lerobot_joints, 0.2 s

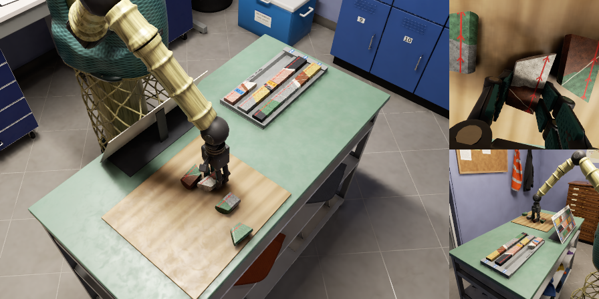R joints 139 22 1 102 -27 -38 112, 736 -384 45, 0 0 -100, -97 24 0, 47. Torso joints 609. Base. Camera 1223 -1081 1210, -35 54 -77, 84 54 0
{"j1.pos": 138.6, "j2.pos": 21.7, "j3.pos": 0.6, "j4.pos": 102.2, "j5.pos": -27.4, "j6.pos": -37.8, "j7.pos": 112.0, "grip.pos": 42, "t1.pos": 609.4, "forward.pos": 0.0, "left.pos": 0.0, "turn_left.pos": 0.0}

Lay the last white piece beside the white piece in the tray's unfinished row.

{"j1.pos": 140.4, "j2.pos": 21.5, "j3.pos": 0.4, "j4.pos": 102.3, "j5.pos": -26.9, "j6.pos": -39.1, "j7.pos": 111.7, "grip.pos": 35, "t1.pos": 609.5, "forward.pos": 0.1, "left.pos": 0.1, "turn_left.pos": 0.0}
